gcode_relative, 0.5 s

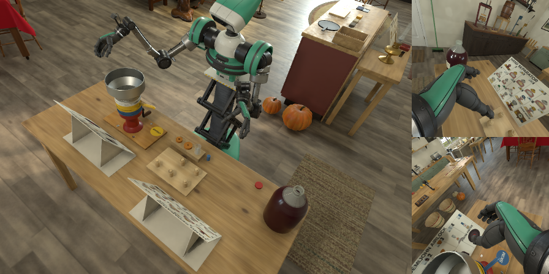R 593 -450 422, 73 36 -58, 32 -93 -18, 47, tips 14 16 125, 21 78 126, 4 77 125, -12 78 122, -28 80 109. L 498 352 341, 79 -14 -59, -17 -99 0, 96, tips 15 12 123, 21 -106 124, 4 -106 125, -13 -107 122, -28 -104 102. Base. Camera 1267 697 1182, -57 -36 -74, -61 79 9

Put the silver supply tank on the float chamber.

T1 G91 G1 X-3.7 Y-6.5 Z1.3 A0.0 B0.0 C0.0 S47.1
